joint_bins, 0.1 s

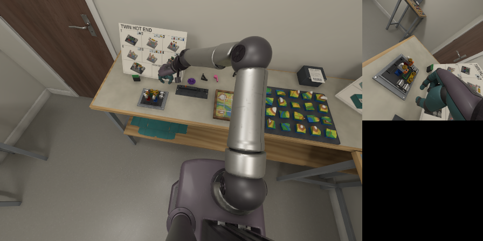R joints -5 60 29 73 19 31 -89, 601 336 113, 15 4 -99, 3 100 4, 9, tips 15 29 124, 16 64 126, 7 43 74, -10 40 66, -21 39 59. Torso joints 775. Base. Camera 7 164 791, 46 6 -88, 14 -99 0

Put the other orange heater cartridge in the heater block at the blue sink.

137 131 131 129 126 126 118 24 128 128 128 128 128 128 128 128 128 128 128 128 128 128 128 128 128 128 128
